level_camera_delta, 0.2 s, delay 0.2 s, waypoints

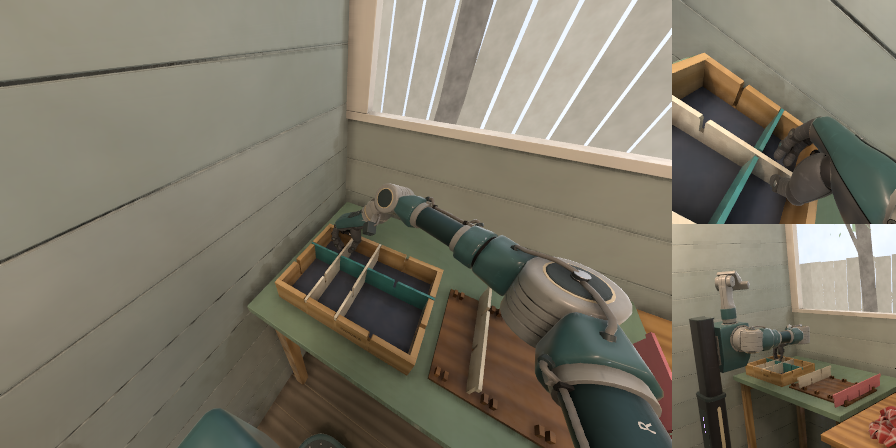R 28 500 455, -6 100 -6, -87 -2 49, 18, tips 15 30 125, 24 63 125, 6 63 125, -10 40 65, -22 40 58. Base. Camera 570, 0 67 74, 100 0 0

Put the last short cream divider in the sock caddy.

R500460500498500501501t499500500i500499500m500499500r500500501l500500501 B500501500
